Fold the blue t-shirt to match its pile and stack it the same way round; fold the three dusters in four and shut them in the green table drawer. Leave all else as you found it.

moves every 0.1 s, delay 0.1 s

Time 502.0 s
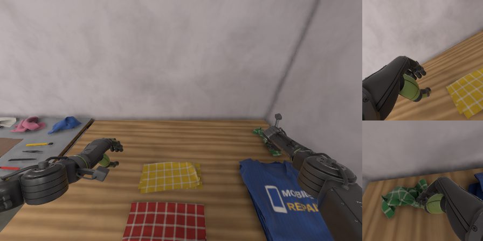C537 R630646397501571570594524474000t515545624i522551626m505550625r487547622l472549609e592582298 L444601332517589541500542409034t515478624i521429626m504429625r487428622l472426609e370554251 E500536

Rt506536477
hold
hold
Rt506535478m499486492
hold
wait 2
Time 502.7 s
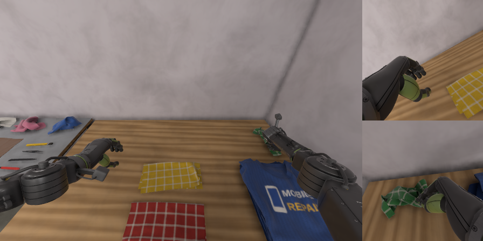C537 R630646397501571570594524474000t516548623i523550626m507552626r487547622l472549609e592582298 L444601332517589541500542409034t515478624i521429626m504429625r487428622l472426609e370554251 E500536

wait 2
Le499507500
hold
Re498500502 Le499510498
Le499510498
Re501501500 Le500511498
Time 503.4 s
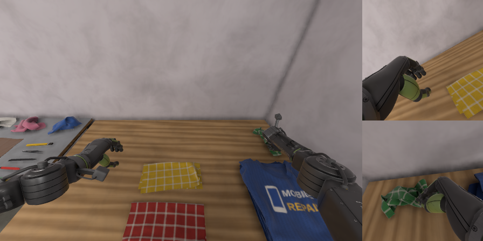C537 R630646397501571570594524474000t516548623i523550626m507552626r487547622l472549609e592582298 L445601332517589541500542409034t515478624i521429626m504429625r487428622l472426609e370557250 E500536

L500498499
Re497500501 Le500509499
L499499500500500501500
L499500499e500510498
Le501512499
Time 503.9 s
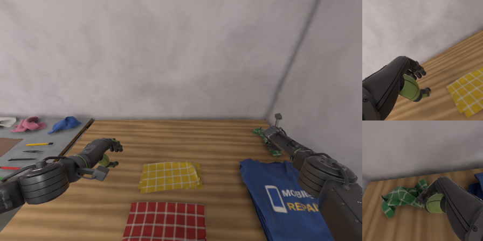C537 R630646397501571570594524474000t516548623i523550626m507552626r487547622l472549609e593582298 L444601332517590541500542409034t515478624i521429626m504429625r487428622l472426609e370561249 E500536

hold
Le500508499
Le501511499
Le502514499
hold
